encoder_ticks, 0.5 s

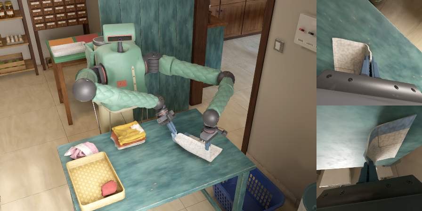R joints 114 21 -118 129 -131 64 -75, 641 83 117, 63 23 -75, -34 94 0, 3. L joints 89 37 -85 90 88 -94 -107, 865 167 122, 0 0 -100, 34 -94 0, 3. Torso joints 568. Base. Camera 1937 -736 1282, -74 40 -54, 48 87 -1
3347,2285,701,3521,554,2774,1189,3,3055,2470,1076,3073,3054,984,826,3,568,0,0,2048

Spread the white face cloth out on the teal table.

3334,2315,679,3526,522,2762,1180,2,3054,2441,1055,3050,3051,1006,832,0,563,0,0,2048
